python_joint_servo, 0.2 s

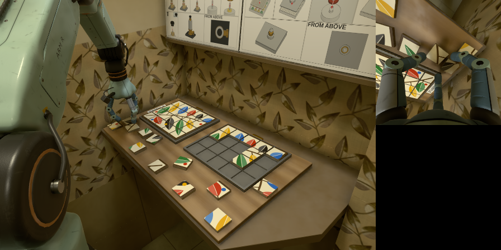R joints -37 47 77 -7 48 -31, 473 365 869, 3 2 -100, 31 95 2, 57, tips 0 -36 146, 32 18 146, -32 18 146. Torso joints 276. Base. Camera -68 -288 1294, 70 50 -51, 54 -84 -9
arm.servo_j([-0.637, 0.817, 1.349, -0.114, 0.836, -0.545])
arm.gripper.move(0.057)
arm.move_thumb(0.000, -0.036, 0.146)
arm.move_index(0.032, 0.018, 0.146)
arm.move_middle(-0.032, 0.018, 0.146)
torso.move(0.276)
base.move(0.000, 0.000, 0.000)

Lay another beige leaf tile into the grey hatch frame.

arm.servo_j([-0.703, 0.888, 1.234, -0.106, 0.892, -0.496])
arm.move_middle(-0.031, 0.017, 0.146)
